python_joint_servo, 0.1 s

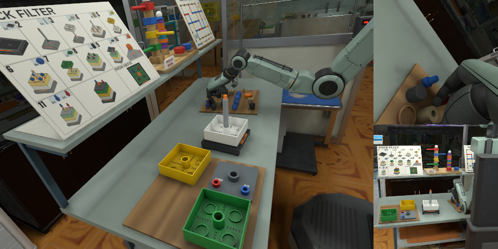R joints -5 23 88 -12 -72 -11, 737 11 38, 5 -30 -95, 99 16 1, 19, tips 20 30 149, 20 82 150, 8 52 90, -14 49 80. Torso joints 676. Base. Camera 316 914 494, 50 -70 -50, -85 -52 -12
arm.servo_j([-0.079, 0.410, 1.537, -0.204, -1.264, -0.187])
arm.gripper.move(0.019)
arm.move_thumb(0.020, 0.030, 0.149)
arm.move_index(0.020, 0.082, 0.150)
arm.move_middle(0.008, 0.052, 0.090)
arm.move_ring(-0.014, 0.049, 0.080)
torso.move(0.676)
base.move(0.000, 0.000, 0.000)

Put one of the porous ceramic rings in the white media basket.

arm.servo_j([-0.079, 0.409, 1.539, -0.204, -1.263, -0.187])
arm.gripper.move(0.018)
arm.move_thumb(0.019, 0.029, 0.149)
arm.move_index(0.020, 0.080, 0.150)
arm.move_middle(0.008, 0.053, 0.089)
arm.move_ring(-0.013, 0.049, 0.080)
